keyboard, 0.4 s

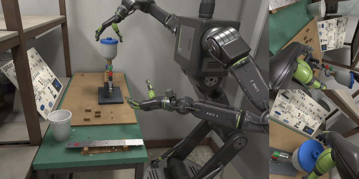R -132 193 1111, 0 100 2, -100 0 6, 96, tips 15 -20 119, 21 113 120, 4 114 121, -13 114 117, -28 111 97. L 30 356 807, -50 -28 82, 73 -64 22, 96, tips 15 13 123, 21 -106 124, 4 -107 125, -13 -107 122, -28 -104 102. Base. Camera 534, 2 40 92, 100 -4 0

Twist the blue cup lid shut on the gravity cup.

R> d2 w1 q24
